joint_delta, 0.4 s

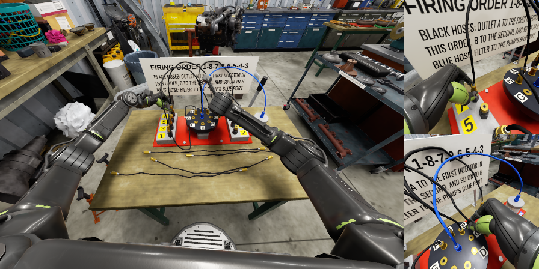R joints 62 14 -62 88 12 -85 119, 641 -23 157, 48 42 -77, 66 -75 1, 0, tips 13 41 126, 17 49 125, 6 45 63, -10 43 56, -22 42 51. L joints 55 36 -45 62 84 -43 6, 679 208 106, 11 -58 -81, -98 8 -19, 2, tips 15 -35 124, 16 -59 125, 7 -45 63, -10 -43 56, -22 -42 51. Torso joints 455. Base. Head 3 49. Camera 102 6 570, 65 4 -76, 6 -100 0

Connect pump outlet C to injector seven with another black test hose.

R494516502525515517476500t504518494i503484493m500500500r500500500l501499501 L499499500498500502497498t498490497i502513495m500500500r500500500l500500500 E499500
